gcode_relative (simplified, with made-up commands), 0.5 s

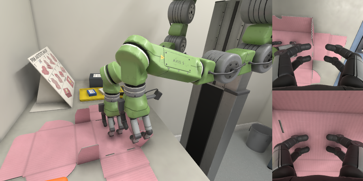R 529 -11 1, 1 1 -100, 0 100 1, 43, tips 18 -30 131, 18 29 130, -18 31 131, -18 -30 131. L 506 151 101, -9 -5 -99, 3 100 -6, 33, tips 18 26 131, 18 -24 131, -18 -25 131, -18 25 131. Base. Camera 692 487 410, -44 -81 -39, -89 45 7

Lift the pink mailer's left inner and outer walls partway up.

T1 G91 G1 X0.0 Y0.0 Z0.0 A0.0 B0.0 C0.0 S53.7
T1 M100 (index) 0.0 1.1 0.1
T1 M100 (middle) 0.0 -1.1 -0.1
T2 G91 G1 X31.2 Y64.4 Z-23.5 A-3.9 B-3.7 C-1.5 S44.9
T2 M100 (thumb) 0.0 -1.4 -0.1
T2 M100 (middle) 0.0 2.7 -0.2
T2 M100 (ring) 0.0 -2.1 -0.3
